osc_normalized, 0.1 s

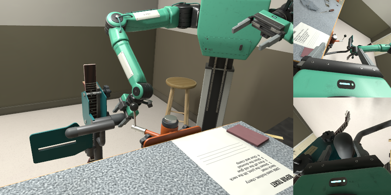R 507 -455 808, -11 -59 -80, 60 60 -53, 75. L 557 37 1235, 55 -70 -46, -62 -71 33, 110. Camera 1388 -83 1309, -89 -24 -38, -28 96 6

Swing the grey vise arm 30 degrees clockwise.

[0.000, -0.005, -0.007, 0.000, 0.000, 0.000, -0.36, -0.001, -0.001, 0.001, 0.000, 0.000, 0.000, -1.00]
